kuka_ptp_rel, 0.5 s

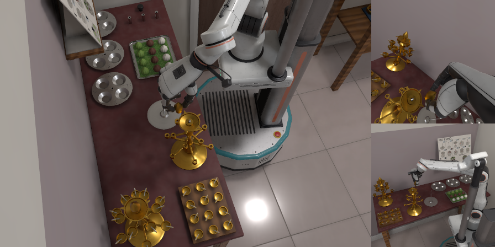R joints -62 0 96 -50 70 36, 399 458 330, 1 0 -100, 96 27 0, 13, tips 21 40 176, 22 87 178, 10 63 89, -14 61 79, -31 59 72. Torso joints 453. Base. Camera 413 1077 1358, -3 -47 -88, -100 7 0

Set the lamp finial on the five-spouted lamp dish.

PTP_REL {A1 -3.67, A2 0.45, A3 -1.27, A4 1.76, A5 -0.87, A6 -3.24}
GRIP(0.0)
